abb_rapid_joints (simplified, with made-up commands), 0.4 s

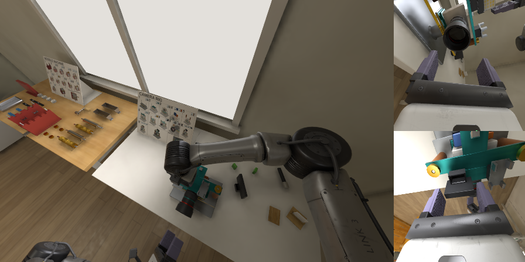R joints 91 4 -101 105 -92 80 117, 387 90 264, 0 0 -100, -28 -96 0, 66. L joints 7 44 -100 130 -89 -77 -26, 191 94 140, 94 -34 -4, -14 -48 87, 82. Torso joints 456. Base. Camera 233 12 777, 59 9 -80, 16 -99 0
T_ROB_R: MoveAbsJ [91.3,4.1,-100.5,105.0,-91.7,79.6,117.1], v10, fine, tool0;
T_ROB_R: g_MoveTo 66.4;
T_ROB_L: MoveAbsJ [6.8,43.9,-100.1,129.6,-89.0,-77.3,-25.5], v10, fine, tool0;
T_ROB_L: g_MoveTo 81.9;
Set_torso [456.3];
Set_base [0.0,0.0,0.0];

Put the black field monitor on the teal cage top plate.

T_ROB_R: MoveAbsJ [95.1,10.8,-99.2,110.0,-88.1,80.5,112.0], v150, fine, tool0;
T_ROB_L: MoveAbsJ [6.8,43.8,-100.1,129.4,-89.0,-77.3,-25.4], v10, fine, tool0;
Set_base [-0.1,0.1,0.0];
